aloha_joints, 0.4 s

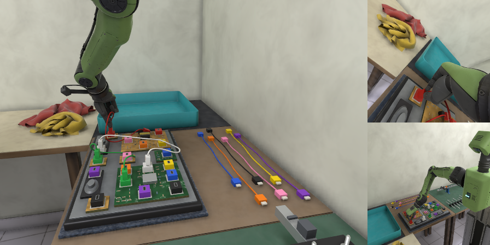R joints -49 77 116 -39 73, 330 -435 84, 1 -20 -98, 100 -8 3, 0, tips 15 38 124, 16 55 125, 6 44 70, -10 41 62. Torso joints 771. Base. Camera -524 -492 359, 92 -23 -32, -24 -97 -1
[-0.850, 1.336, 2.032, -0.680, 1.272, 0.00, 0.015, 0.038, 0.124, 0.016, 0.055, 0.125, 0.006, 0.044, 0.070, -0.010, 0.041, 0.062, 0.771, 0.000, 0.000, 0.000]

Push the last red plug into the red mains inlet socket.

[-0.888, 1.432, 2.092, -0.775, 1.272, 0.19, 0.015, 0.023, 0.125, 0.015, 0.069, 0.125, 0.006, 0.043, 0.074, -0.010, 0.040, 0.065, 0.771, 0.000, 0.000, 0.000]
